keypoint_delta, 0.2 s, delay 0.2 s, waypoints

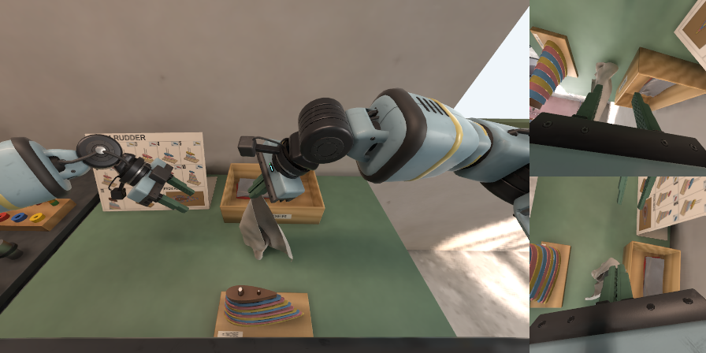R -23 300 270, -52 83 19, -27 -37 89, 2. L -218 382 314, 63 78 2, -2 -1 100, 50. Base. Head 0 43. Camera 587, 0 68 73, 100 0 0

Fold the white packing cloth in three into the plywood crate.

R498427511502503472506509484 L462508480536464500536464500 B501500500 E500499
